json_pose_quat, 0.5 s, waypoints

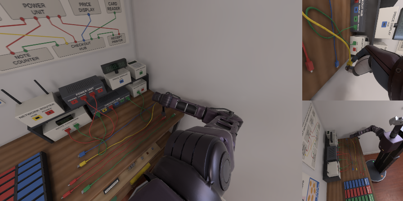R 369 -506 116, 9 -70 -71, 99 16 -3, 3, tips 18 29 104, 14 50 106, 5 38 53, -8 35 47, -18 35 43. Base. Head -52 45. Camera 98 -68 623, 44 -56 -71, -79 -61 0
{"arm": {"position": [0.369, -0.506, 0.116], "rotation": [0.280, 0.594, 0.709, -0.256], "gripper": 0.003, "thumb": [0.018, 0.029, 0.104], "index": [0.014, 0.050, 0.106], "middle": [0.005, 0.038, 0.053], "ring": [-0.008, 0.035, 0.047], "little": [-0.018, 0.035, 0.043]}, "base": [0.000, 0.000, 0.000], "head": [-0.908, 0.784]}

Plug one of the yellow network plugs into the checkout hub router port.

{"arm": {"position": [0.435, -0.399, 0.129], "rotation": [0.277, 0.490, 0.792, -0.238], "gripper": 0.000, "thumb": [0.016, 0.048, 0.097], "index": [0.017, 0.030, 0.097], "ring": [-0.009, 0.036, 0.047], "little": [-0.018, 0.034, 0.043]}, "head": [-0.906, 0.784]}
